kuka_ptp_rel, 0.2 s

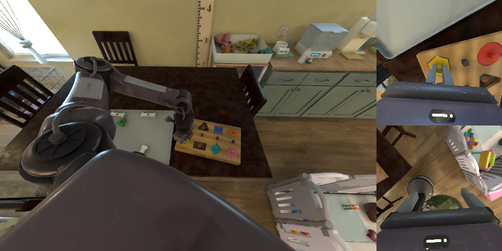R joints -15 131 8 107 -66 34 123, 430 -409 301, 0 0 -100, 0 -100 0, 110. L joints 81 60 -108 117 -69 -15 55, 371 245 51, 0 0 -100, 100 2 0, 14. Torso joints 884. Base. Head 35 55. Camera 114 40 669, 47 33 -82, 57 -82 0

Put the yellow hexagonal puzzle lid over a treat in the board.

L: PTP_REL {A1 0.01, A2 -0.04, A3 0.01, A4 -0.02, A5 -0.06, A6 0.07, A7 0.02}
L: GRIP(34.5)
